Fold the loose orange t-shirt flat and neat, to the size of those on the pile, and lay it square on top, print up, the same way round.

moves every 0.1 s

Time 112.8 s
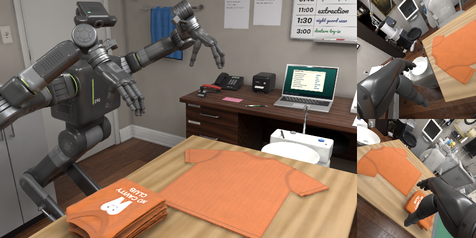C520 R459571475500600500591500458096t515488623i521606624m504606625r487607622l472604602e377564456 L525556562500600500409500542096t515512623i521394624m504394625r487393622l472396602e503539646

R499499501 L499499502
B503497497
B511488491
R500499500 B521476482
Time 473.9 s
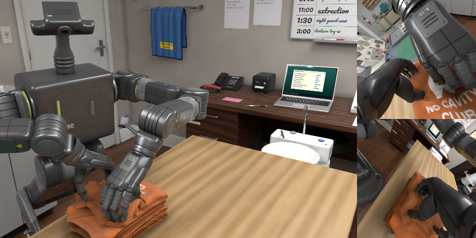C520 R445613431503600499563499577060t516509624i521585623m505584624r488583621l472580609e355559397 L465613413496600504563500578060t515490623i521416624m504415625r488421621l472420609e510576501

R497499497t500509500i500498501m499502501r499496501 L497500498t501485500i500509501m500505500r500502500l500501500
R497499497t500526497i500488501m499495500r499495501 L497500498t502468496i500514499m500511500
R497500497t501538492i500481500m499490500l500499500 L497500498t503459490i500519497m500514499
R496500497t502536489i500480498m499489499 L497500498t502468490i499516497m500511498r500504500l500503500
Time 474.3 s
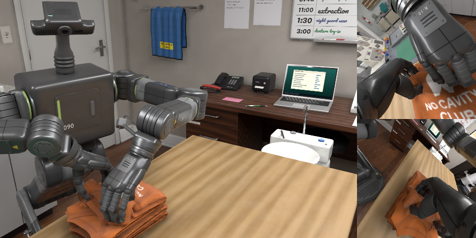C520 R444613429503600499563499577034t516529622i521576624m505581624r487579621l472581609e354559397 L464613412496600504563500578024t516466621i521430624m504424624r488423621l472421609e509576500

R496500497t502521493i500486498m500491499r500495500l500496500 L497501498t501487496i500509498m500509499r500508500l500508500
R496500497t500504500i500492499m500494500r500493500l500493500 L497500498t500501502i500505500m500505500r500509500l500509500
R496500497t500496503i500494500r500492500l500493500 L497500498t500505503i500503500m500503501r500508500l500508500
R496500497t499494503i500496500m500498501r500494500l500494500 L497500498t499507503i500502501r500505500l500505500
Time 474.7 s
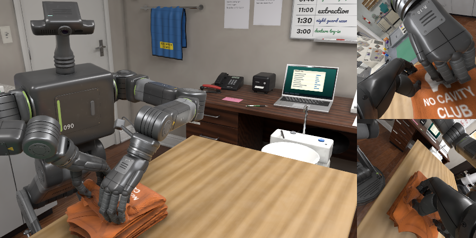C520 R442613428503600499563499578018t516539620i521571625m504574624r487573622l472574609e352560397 L463614411496600504563500578015t516462620i521433624m504430624r488431622l472430609e508576498

R496500497t499494503i500497500m500498501r500495500l500496500 L498501498t499506503r500504500l500504500
R497500497t499495502i500498500m500499501 L499501499t499506502i500501500
Rt500496501i500499500l500498500 Lm500500501r500502500
Rt500497501r500497500 Lr500502500l500501500
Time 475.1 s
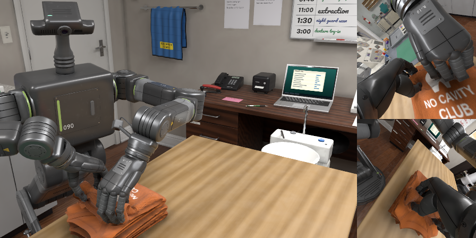C520 R441613426503600499563499577024t515532623i521571625m504573625r487569622l472570609e351560398 L462614410496600504563500578020t516467622i521433625m504431625r488435622l472433609e507576498

Lt500504501
Rt500498501i500499500 Li500500501
Lt499505502
Rt500499500
Rt500499500l500499500 Ll500501500
Lt500503501m500501500r500501500l500502500
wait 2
Lm500501500r500501500
hold
Li500501500
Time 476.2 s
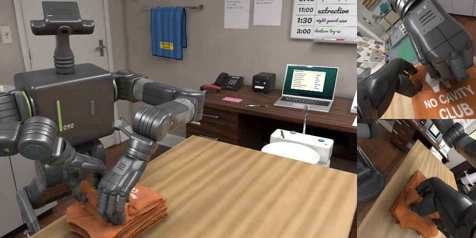C520 R441613426503600499563499577028t515528624i521571625m504573625r487568622l472569609e351560398 L462614410496600504563500578021t516469624i521433626m504432625r488437622l472436609e507576497

Lt500502501
hold
Lr500501500
Li500502500m500501500l500501500
hold
Lt499502500i500502499r500501500
Lt499501500m500501500r500502500
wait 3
Ri501500500 Li500501500
Rt500496500i500503500m500502500r500502500l500504501 Lt500506501i500497500m500497500r500495500l500496501
Rt500488500i500508500m500507500r500510500l500510501 Lt500515501i500489500m500489500r500486500l500488501
Rt500483500i500512500m500511500r501511500l501513500 Lt500521501i500484500m500485500r500482500l501482500
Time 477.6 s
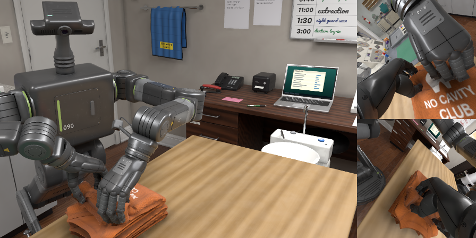C520 R441613426503600499563499577035t515524624i521573625m504575625r487571622l472573610e351560398 L462614410496600504563500578026t515471624i521430625m504430626r488434622l472432610e507576498

Rt500485500i500512500m500510500r501512500l501514499 Lt500521501i500486500m500486500
Ri500510500m500508500r500510499 Lt500518500r500488499l501489499
Rm500505500 Lt500515499l500493499
Ri500504500m500504500r500503500 Lt499512499
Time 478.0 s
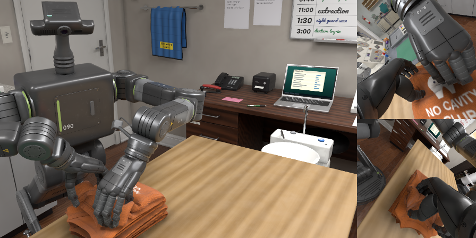C520 R441613426503600499563499577060t515510624i521585625m504585625r487584621l473586609e351560398 L462614409496600504563500578059t515490624i521416625m504416626r488417622l473416610e507576497

L501501502r500498500
R500500502m500501500 Ll500499500
R500501502i500501500 Lt500503500i500501500r500501500l500501500
Rm499499501 L501501502t500494501i500503500m500502500r500506500l500506500
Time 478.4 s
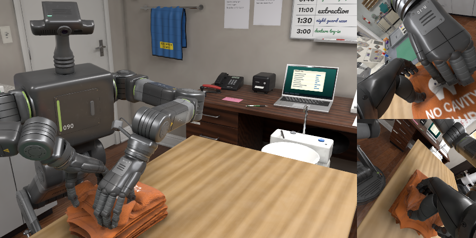C520 R441613426503600499563499577062t515509624i521587625m504587625r488585622l473587609e351560398 L462614409496600504563500578064t515495624i521416625m504416626r488415621l473414609e507576497

Ri500500501 Lt500487500i500506499m500504499
R501501501i500499500m500499501 L501502503t501484499i500508499m500505499r500505500l500505500
Rm500499500 Lt500488500i500505500r500504500l500503500
Rm500499500 Li500503500m500504500r500505500l500505500
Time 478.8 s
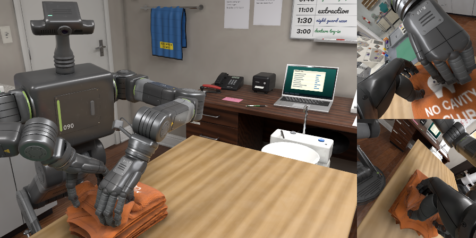C520 R441614426503600499563499578060t515509624i521585625m504585626r488585622l473587609e351561398 L462614410496600504563499578048t515486624i521424625m504420625r488422621l473420609e507576498

R500501501 L500501501t500496500r500506500l500505500
Lm500503500r500505500l500504500
Ri501500500 Lt500497500r500504500l500503500
Lt500498500
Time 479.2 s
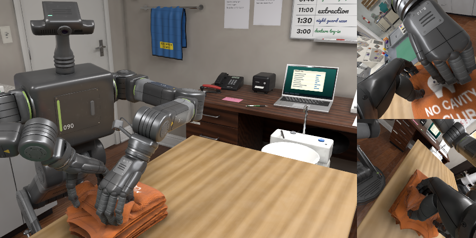C520 R441614427503600499563499578060t515509624i521585625m504585625r488585622l473587609e351561398 L462614410496600504563499578047t515486624i521425625m504424625r488428621l472426609e507576498

R500501501 L501501501
Ri500500501 Li500500501l500501500
Lt500498500
Rm500499500
L501501502i500501500r500501500l500501500
hold
L501502502m500501501
Rm501499500
Ri500500499
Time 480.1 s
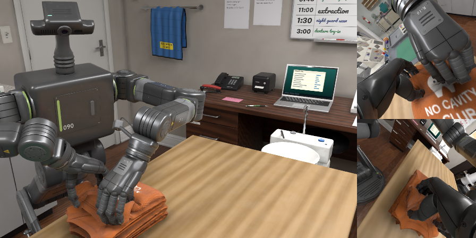C520 R441614427504600499563499577060t515509624i521584626m504584625r488585622l473587609e351561398 L462614410496600504563500578046t515486624i521425625m504425626r488430621l472428609e507576498

Lt500498500i500501500m500501500r500501500l500501500
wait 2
R500501501
Lt500498500r500501500
R500499501m500500501 L500499501m500501500
R500496501 L500495501
R500492501499500501500m499500500 L500490502i500501500l500501500
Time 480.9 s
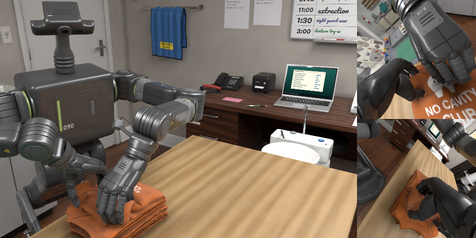C520 R441613426503600499563499577060t515509624i521584625m504584626r488585622l473587609e351561398 L462613410496600504563499578044t515485624i521426625m504426625r488431621l472429609e507576498

R500489501i500500501 L501486502499500500500t500498500
R500487502 L501484502t500498500
R501486502 L500484502i500501500m500501500r500501500l500501500
R501486502499500501500 L500484503t500501500i500495500m500496500r500490500l500490500
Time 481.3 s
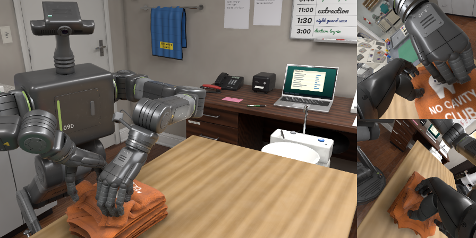C520 R441610427503600498563500577060t515509624i521585626m504584625r488585622l473587609e351559398 L463609410496600503563500578042t515483624i521427625m504426625r488432621l472430609e507573498

R500486501 L501484503t500507500i500490500m500490500r500484500l500484500
R499486500 L503485504t500508500i500489500m500490500r500485500l501487500
R499485500 L505486505
R498485499 L507486508l500497500
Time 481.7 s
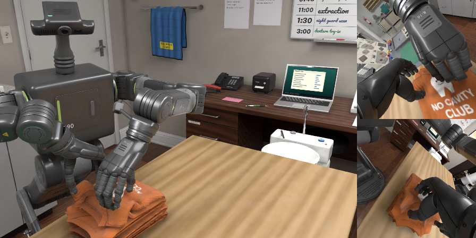C520 R441604426502600498563501578060t515509624i521584626m503584625r488585622l473587609e351557398 L463603411496600503563500578057t515489624i521417626m504417626r488417622l473415609e508570499

R497486498 L509486510m500499500
R495487497e495495502 L509488511
R495488497e494495502 L510489512500501500500
R494488496e495496502 L511490512
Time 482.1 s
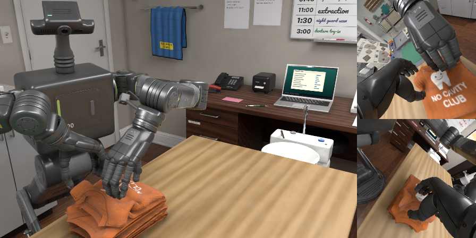C520 R439598425502600498563501577060t515509624i521584626m503584625r488585622l473587609e349555399 L467598415496600503563500577060t515491624i521415625m504416625r488415622l472413609e510568502

R495490496 L511492512e508496510
R495491496 L510493511
R496492497 L509493510
R497494499 L506496507
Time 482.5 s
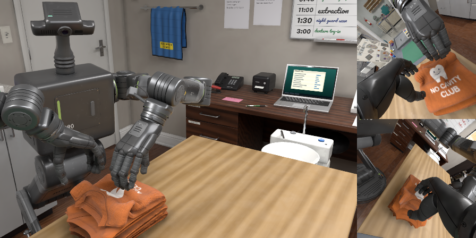C520 R437595423502600498563501577060t515509624i521584626m503584625r488585622l473587609e348555399 L471595419496600503564500577060t515491624i521415625m504416625r488415622l472413609e513567506

hold
hold
hold
R499499500t500496500i500504499m501504500r500504500l500501500 L502499507t500504500i500497500m500496500r500496500l500497499
R497499500t500490500i500510499m501510500r500510500l500509498 L505499513499500501500t500509500i500491500m500490500r500490500l500493498
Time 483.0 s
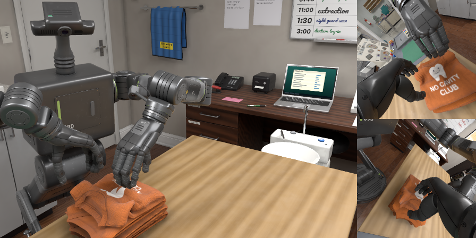C520 R437594422502600498563501578061t515509624i521585626m504585625r488585622l473587609e347555399 L472595420496600503564500577061t515491624i521415626m504415625r488415622l472412609e514567507

R497499500t500485500i500513500m500515500r500514500l499513496 L507499517t500514500i500487500m500486500r500486500l500489496
R497499500t500483499i500516499m500517500r500514499l499514494 L507500519t500517499i500486500m500483500r500483500l500487494
R496499499t500487499i500512499m500513500r500513499l500510495 L506500520500500501500t500513498i500490499m500487499r500490500
R496499499r500508500l500506497 L506500521i500493499r500493500l500493496
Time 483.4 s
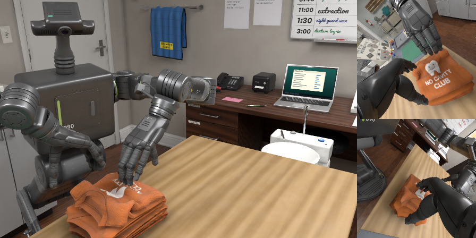C520 R436594421502600498563501577096t515490624i521603625m504604626r488603622l472601604e346555400 L475595427495600502563501577096t515510624i521398625m504397626r488396622l473400605e518569513

R496499499501500501500 L506500521499500501500i500496499m500497500r500497500
R496499500r500501500 L506500522499500502500t500501500l499496498
R496500500 L505500522i500497499
R496499500 L503501522500500501500e508501520
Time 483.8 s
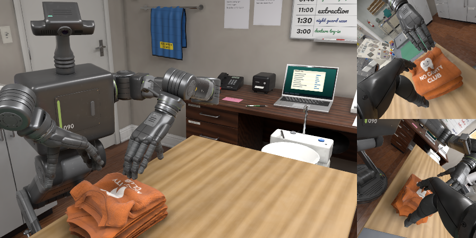C520 R434595421501600499563500577096t515488623i521606624m504606626r488607622l472604602e345556400 L477595435493600501563504577096t515512623i521394624m504394625r488393622l472397603e522571521

R496499500 L501501520499500501500
R496499500501500500500 L500501519499500502500
R497500500 L497502518
R498499500 L494503517500500501500
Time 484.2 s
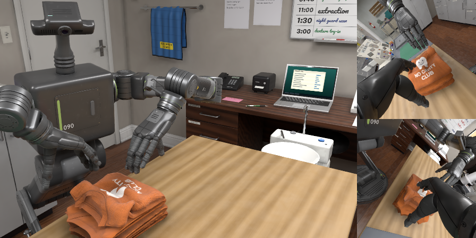C520 R433595420501600499563500578096t515488623i521606624m504606626r488607622l472604602e343556400 L477596442491600500563506577096t515512623i521394624m504394626r488393622l472396602e525572529

R498499501500500501500 L489504518500500501500
R498500502 L485505520499500501500
R498501502501500502500 L481506520499500502500
R499501502 L480507519
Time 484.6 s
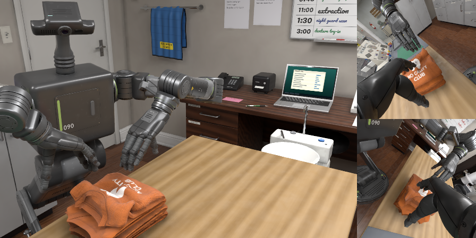C520 R432595420499600500563500578096t515488623i521606624m504606626r488607622l472604602e343556400 L471599450490599499563507577096t515512623i521394624m504394626r488393622l472396602e526574534

R499501502501500502500 L481508517
R499502502501500501500 L484508514500500501500e502502508
R499503502501500501500 L488510511e501503506
R500503503501500501500 L492511508e501505505
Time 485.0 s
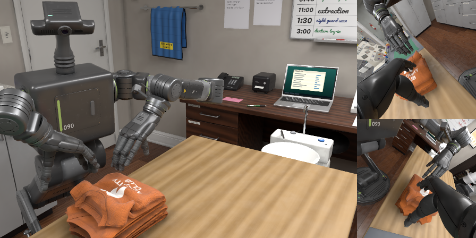C520 R431596421498600502563500578096t515488623i521606624m504606626r488607622l472604602e344557400 L465602455488599499563508577096t515512623i521394624m504394626r488393622l472396602e527575537

R500503503501500501500 L494514506e500508503
R501503503501500501500 L496516504e501509504
R500503503501500501500 L497517503e501509504
R500503503 L498516502e500508503
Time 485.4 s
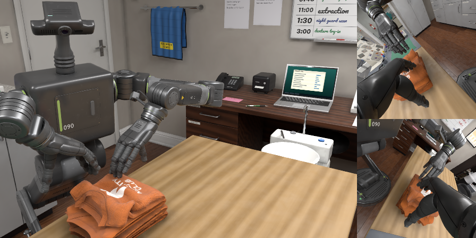C520 R431598421496600503563500578096t515488623i521606624m504606626r488607622l472604602e344557400 L463609457488599499563508577096t515512623i521394624m504394626r488393622l472396602e527579538

R500502503500500501500 L499513501e500507503
R501502502500500501500 L500510501e500506502
L500507501e501504502
L500502501
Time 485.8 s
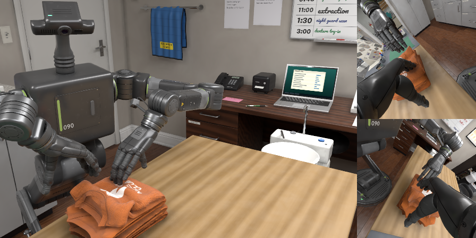C520 R432599422495600504563500577096t515488623i521606624m504606626r488607622l472604602e345557399 L463614457488599499563508577096t515512623i521394624m504394626r488393622l472396602e527581539

hold
hold
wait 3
L500500501
L499501501m500500499
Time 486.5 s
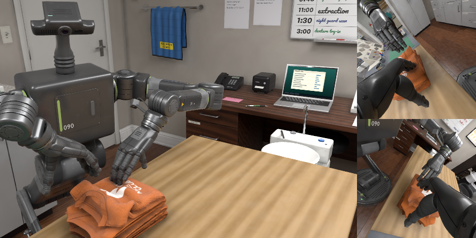C520 R432599422495600504563500578096t515488623i521606624m504606626r488607622l472604602e345557399 L463614457488599499563508577096t515512623i521394624m504394626r488393622l472396602e527581539

L499502501
L499503501
hold
L500502502
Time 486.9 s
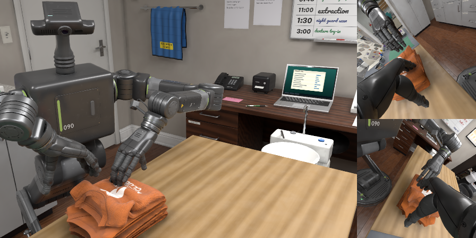C520 R432599422495600504563500577096t515488623i521606624m504606626r488607622l472604602e345557399 L463615457488599499563509577096t515512623i521394624m504393624r488393622l472396602e527582539

L500502502500500500500m500501501
L500501502
L501501503500500500500m500501501
L502501504
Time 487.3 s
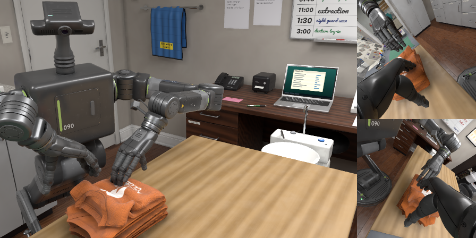C520 R432599422495600504563500577096t515488623i521606624m504606626r488607622l472604602e345557399 L463615457488599498563509577096t515512623i521394624m504393625r488393622l472396602e527582540

L503502504i500501500r500500499
L503502504
L503502504m500504501r499500500
L503502505
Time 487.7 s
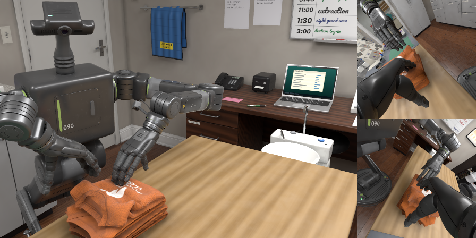C520 R432599422495600504563500577096t515488623i521606624m504606626r488607622l472604602e345557399 L464615458487599498563510577096t515512623i521394624m504390625r487392621l472396602e527582541

R500499502 L503502504m500506502
Lm500507502
L502502503m500508502
Li500502501m500509502r500502500
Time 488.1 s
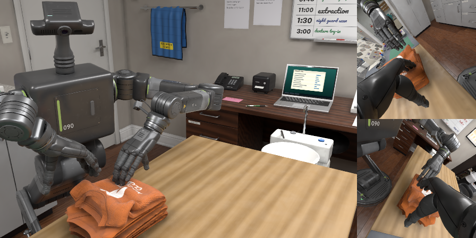C520 R432599422495600504563500577096t515488623i521606624m504606626r488607622l472604602e345557399 L464615458487599497563510577096t515512623i521394624m504390625r487392621l472396602e527583542

Lm500510502
Lr500502501
Li500502500m500511501
hold
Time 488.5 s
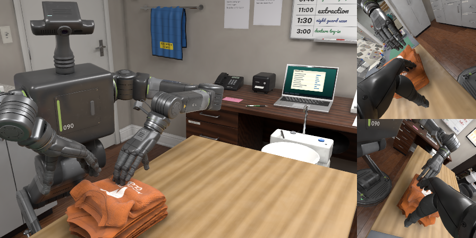C520 R432599422495600504563500578096t515488623i521606624m504606626r488607622l472604602e345557399 L464615458487599497563510577096t515512623i521395624m504392625r487393622l472396602e527583542

Lm500511501r501501500
Li499502501r501500500
Li499504501m499509502
Li499506502
Li500506502
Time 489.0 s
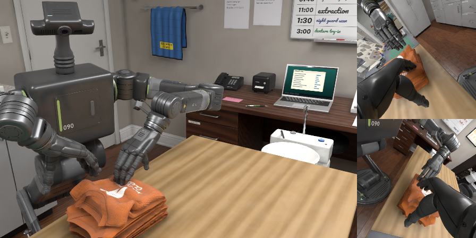C520 R432599422495600504563500577096t515488623i521606624m504606626r488607622l472604602e345557399 L464615458487599497563510577096t515512623i520397625m504394625r488393622l472396602e527583542

Li500505502
Li500505501
Li500505501
hold
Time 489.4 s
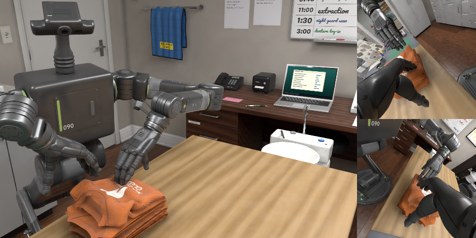C520 R432599422495600504563500577096t515488623i521606624m504606626r488607622l472604602e345557399 L464615458487599497563511577096t515512623i520400626m504394625r488393622l472396602e527583543

hold
hold
Li501503501m500507501
Li501504501
hold
Lm500506501
Lr499500500
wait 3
Lm499505501
hold
Li499503500r500499499
hold
hold
Li500504501m500504501
Li500505502r500500501
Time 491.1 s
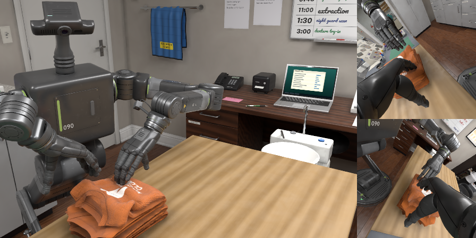C520 R432599422495600504563500577096t515488623i521606624m504606626r488607622l472604602e345557399 L464615459487599497563511577096t515512623i520401626m504394625r487393621l472396602e527583543

Li500506502
hold
Li500505501
Li500504501
hold
Li500503500r500500499
Li500502500m500503501
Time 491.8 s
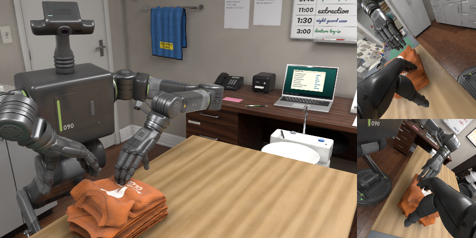C520 R432599422495600504563500577096t515488623i521606624m504606626r488607622l472604602e345557399 L464615459487599497563511577096t515512623i521402626m504394625r487393622l472396602e527583543

L501502502
hold
L501503502m499503501
Lr500500501
L500502502i500503501
Li500504501
hold
hold
L501503502m500503500
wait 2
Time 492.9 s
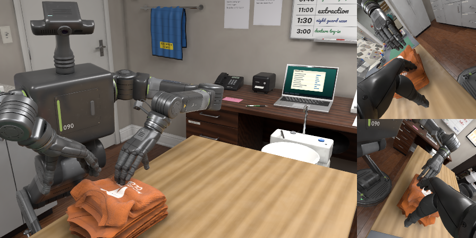C520 R432599422495600504563500577096t515488623i521606624m504606626r488607622l472604602e345557399 L464615459487599497563510577096t515512623i521401626m504394625r487393621l472396602e527583543

hold
hold
Lr500501499
hold
hold
hold
Lm500502501r500500501
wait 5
L500502502
hold
hold
hold
R501500503
R503501505
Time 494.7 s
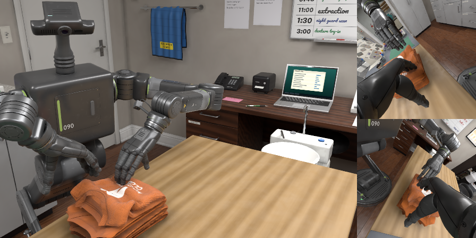C520 R432599422495600504563500577096t515488623i521606624m504606626r488607622l472604602e345557399 L464615459487599497563510577096t515512623i521401626m504394625r487393622l472396602e528583543

R504503506 Lm499502501
R504504506
R503505506501500500500
R503506506
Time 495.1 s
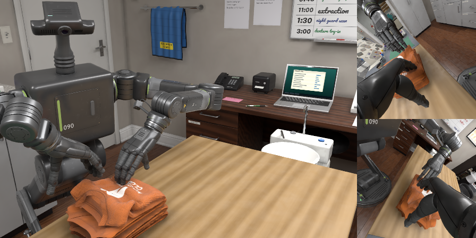C520 R433601424495600504563500578096t515488623i521606624m504606626r488607622l472604602e347558399 L464615459487599497563510577096t515512623i521401626m504394626r487393622l472396602e528582543

R502507504 Lm500502500
R501508502
R500509501
R499509500e499500500
